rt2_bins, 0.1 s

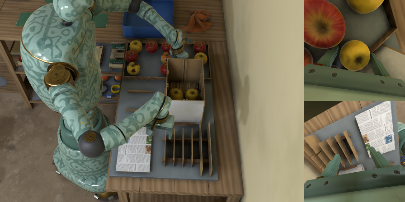R 449 -318 203, -1 1 -100, -99 17 1, 78. L 557 196 46, 27 -19 -94, 56 -77 31, 83. Base. Camera 483 -1120 1454, -5 61 -79, 100 5 -2

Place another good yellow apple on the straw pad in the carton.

0 128 128 128 128 128 128 74 128 128 128 128 128 128 100 128 128 128
